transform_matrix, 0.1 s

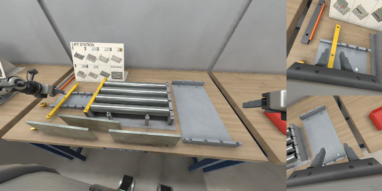R 400 -342 231, 55 -4 -83, -7 -100 0, 60. L 440 625 86, 61 8 -79, 13 -99 0, 36. Base. Head 11 46. Camera 119 16 502, 68 14 -72, 20 -98 0
right matrix: 0.833 -0.074 0.549 0.400 -0.063 -0.997 -0.039 -0.342 0.550 -0.002 -0.835 0.231; gripper: 0.060
left matrix: 0.780 0.127 0.613 0.440 0.098 -0.992 0.081 0.625 0.618 -0.003 -0.786 0.086; gripper: 0.036
base: 0.000 0.000 0.000
head: 0.200 0.801

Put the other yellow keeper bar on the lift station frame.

left matrix: 0.780 0.127 0.613 0.440 0.098 -0.992 0.081 0.625 0.618 -0.004 -0.786 0.076
